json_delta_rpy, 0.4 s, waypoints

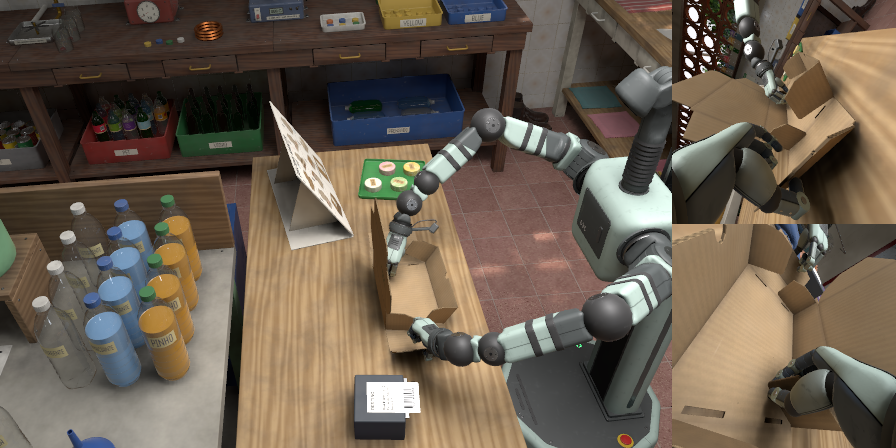R 624 -76 835, 14 -5 -99, 47 88 2, 0, tips 14 33 103, 18 43 104, 3 42 103, -10 41 101. L 603 203 867, 26 -22 -94, -22 93 -28, 26, tips 13 -13 91, 13 -66 92, 5 -37 63, -9 -33 56. Base. Camera 831 1120 2069, -4 -75 -65, -99 9 -5

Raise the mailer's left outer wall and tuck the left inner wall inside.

{"right": {"position": {"x": -1.3, "y": -2.8, "z": -21.7}, "rotation": {"roll": -0.5, "pitch": 1.1, "yaw": 0.0}, "thumb": {"thumb_x": 2.0, "thumb_y": 20.2, "thumb_z": -8.9}, "index": {"index_x": -1.4, "index_y": -10.1, "index_z": -4.6}, "middle": {"middle_x": 1.4, "middle_y": -4.0, "middle_z": -1.6}, "ring": {"ring_x": 0.1, "ring_y": -0.7, "ring_z": -0.3}}, "left": {"position": {"x": 2.1, "y": -53.1, "z": 51.1}, "rotation": {"roll": -9.9, "pitch": -1.9, "yaw": 0.2}, "grip": 0.31, "thumb": {"thumb_x": -0.3, "thumb_y": -0.6, "thumb_z": -0.4}, "index": {"index_x": -0.1, "index_y": 0.4, "index_z": 0.2}, "middle": {"middle_x": 0.0, "middle_y": -0.2, "middle_z": -0.6}, "ring": {"ring_x": 0.0, "ring_y": 0.0, "ring_z": 0.1}}, "base": {"forward": 0.0, "left": -0.1, "turn_left": 0.0}}
